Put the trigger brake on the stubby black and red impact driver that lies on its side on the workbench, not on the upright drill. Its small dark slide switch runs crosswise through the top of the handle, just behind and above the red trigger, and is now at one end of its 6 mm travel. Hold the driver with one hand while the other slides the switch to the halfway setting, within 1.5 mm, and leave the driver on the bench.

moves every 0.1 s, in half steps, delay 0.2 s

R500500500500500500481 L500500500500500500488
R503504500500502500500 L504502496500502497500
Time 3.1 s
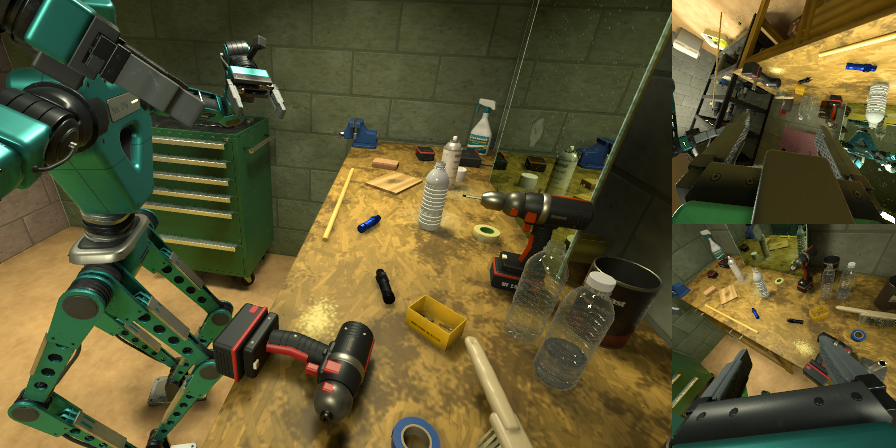C528 R460518356568561542549505413094e394548307 L460539460541552425584511554094e413556554

R506512497500504503500 L508506488501504493500
R513526495499508507500 L517512475502508486500
R519540491498514509500 L528518463503514479500
R525552488498518511500 L536524455505516474500
R528562488498522514500 L538526450505518472500
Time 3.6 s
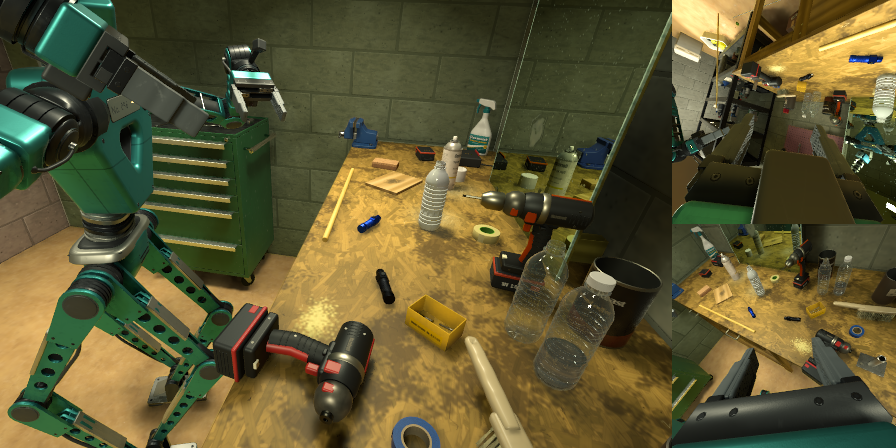C528 R463524355568564537543506410075e393549308 L463541455541549423588501548082e416559551

R531566487498524514500 L538524450503518470500
R531566487498524514500 L538524450503518470500
R528566488498522514500 L538526450505518472500
R528566488498522514500 L538526450505518472500
R528566488496524516500 L536526449503518470500
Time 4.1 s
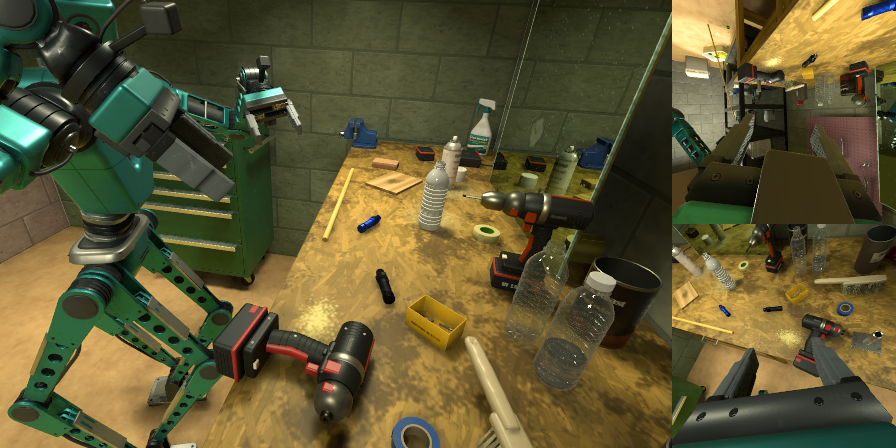C528 R471541351564574521522509403075e391550308 L474549441540541418591474532082e423566541

R526566489496524516500e504478496 L538526450503518470500
R525566490498522514500e504478496 L538524450506518470500
R525566490498522514500e515480498 L536524449506518470500
R526566489496524513500e523484499 L538524450503518470500
R525566490496524513500e525482499 L538526450503518470500
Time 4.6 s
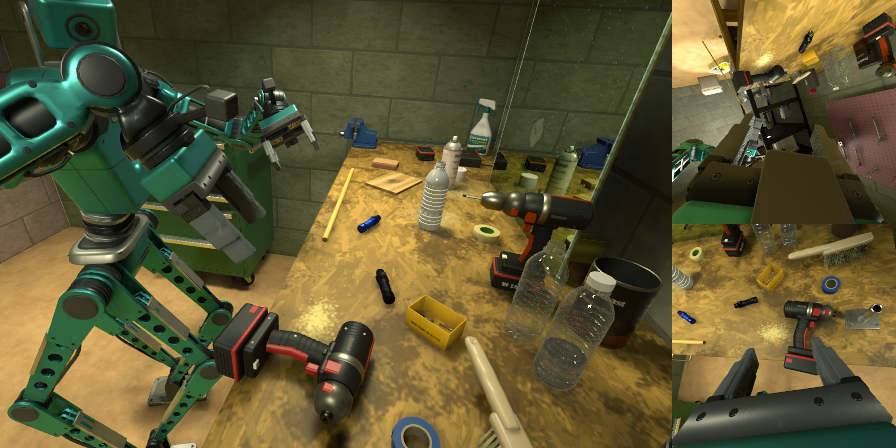C528 R478560348556583506499508400075e393545307 L484556427535534413584448514082e429570530

R522566491498522514500 L536528449506518470500
R522568491496522516500 L536526449506518470500
R521564492498522514500 L535524453505518472500
R518554495498520511500 L535524456503518473500
R513540495498514509500 L527520462502514477500
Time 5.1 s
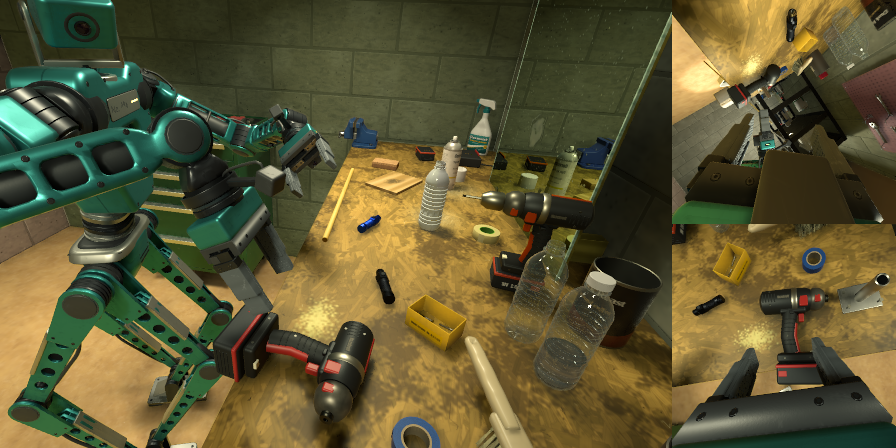C528 R485579346544590492477503403075e402538307 L495563413528529409568427498082e434571516

R508526497499508507500 L517514475502508483500
R504514498500504503500 L508506488501504490500
R503504500500502500500 L504502496
hold
hold
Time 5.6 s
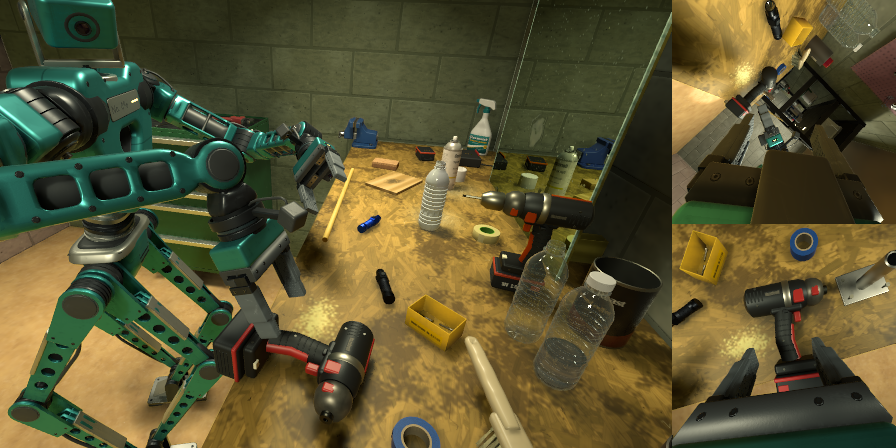C528 R487585345538592488469501405075e407534308 L499566407525527407557418492082e436572508

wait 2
R503510500500500500497
R507522498
R514540497
R518552495501500501500
R520556494e523480508 Le500502500
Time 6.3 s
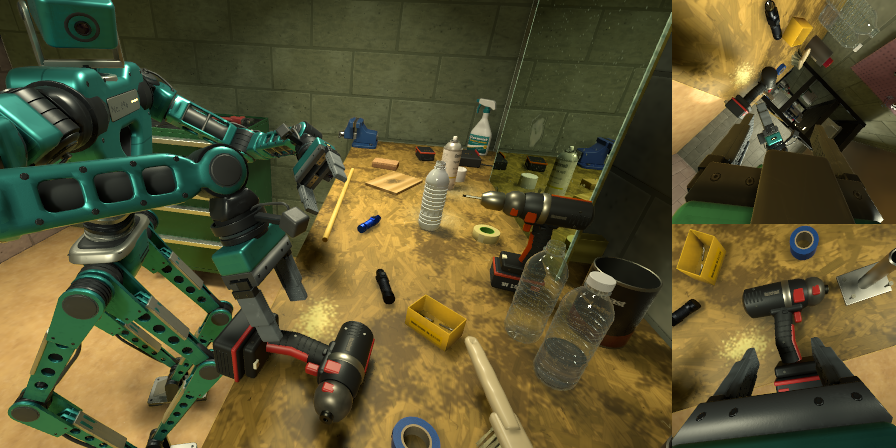C528 R488589345538592488469501405072e409533308 L499566407525527407557419492082e436572509

R518552495e527476509
R518540495e524478509
R511536497500500500460e522482509
R508522497500500500460
R507512498500500500460
